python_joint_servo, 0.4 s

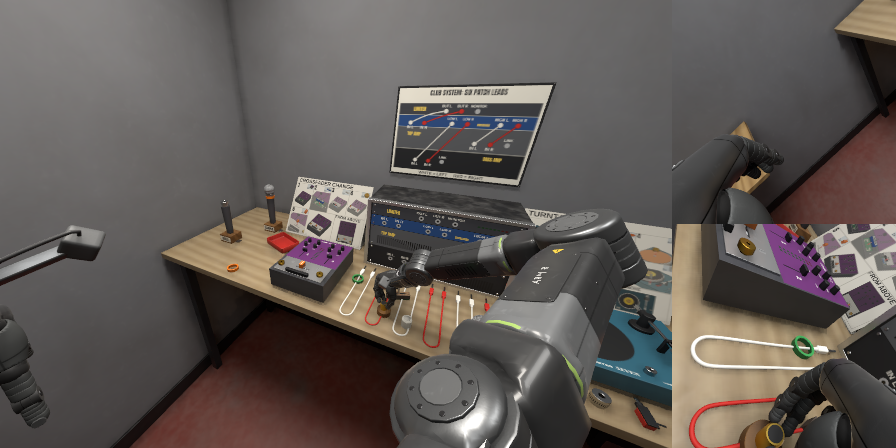R joints 58 115 -95 102 72 -19 36, 239 -658 47, 0 0 -100, 87 -50 0, 17, tips 15 27 125, 24 61 125, 6 57 126, -10 40 66, -21 39 60. L joints 96 11 -67 104 61 -111 80, 435 -29 318, 0 0 -100, -100 0 0, 96, tips 15 12 123, 21 -106 124, 4 -106 125, -13 -107 122, -28 -104 102. Torso joints 337. Base. Head -57 25. Camera 48 -81 601, 49 -75 -43, -83 -55 1
right.servo_j([1.018, 2.010, -1.661, 1.779, 1.253, -0.328, 0.620])
right.gripper.move(0.017)
right.move_thumb(0.015, 0.027, 0.125)
right.move_index(0.024, 0.061, 0.125)
right.move_middle(0.006, 0.057, 0.126)
right.move_ring(-0.010, 0.040, 0.066)
right.move_little(-0.021, 0.039, 0.060)
left.servo_j([1.672, 0.198, -1.163, 1.807, 1.069, -1.931, 1.403])
left.gripper.move(0.096)
left.move_thumb(0.015, 0.012, 0.123)
left.move_index(0.021, -0.106, 0.124)
left.move_middle(0.004, -0.106, 0.125)
left.move_ring(-0.013, -0.107, 0.122)
left.move_little(-0.028, -0.104, 0.102)
torso.move(0.337)
base.move(0.000, 0.000, 0.000)
head.move(-0.986, 0.438)

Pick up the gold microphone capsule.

right.servo_j([1.070, 2.000, -1.563, 1.949, 1.143, -0.486, 0.689])
right.gripper.move(0.000)
right.move_thumb(0.016, 0.036, 0.122)
right.move_index(0.023, 0.056, 0.123)
right.move_middle(0.006, 0.054, 0.123)
right.move_ring(-0.010, 0.040, 0.061)
right.move_little(-0.020, 0.039, 0.056)
left.servo_j([1.670, 0.199, -1.165, 1.809, 1.067, -1.929, 1.404])
torso.move(0.339)
